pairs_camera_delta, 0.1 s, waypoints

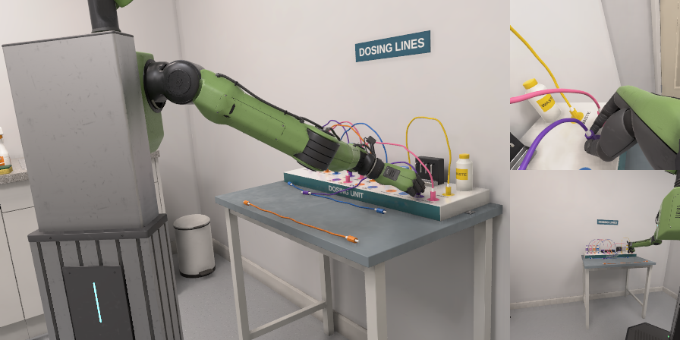R 486 57 1283, 67 47 57, 58 13 -80, 4, tips 15 34 124, 16 60 126, 6 45 63, -10 43 56. Base. Camera 1220, -9 -98 -19

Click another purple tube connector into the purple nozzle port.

position x=-3 y=-7 z=-2 rotation rx=-0.5 ry=+2.0 rz=+0.5 grip=+4 thumb thumb_x=+0 thumb_y=-2 thumb_z=-1 index index_x=+0 index_y=+4 index_z=+0 middle middle_x=+0 middle_y=+0 middle_z=+0 ring ring_x=+0 ring_y=+0 ring_z=+0 | base forward=+0 left=+0 turn_left=+0.0
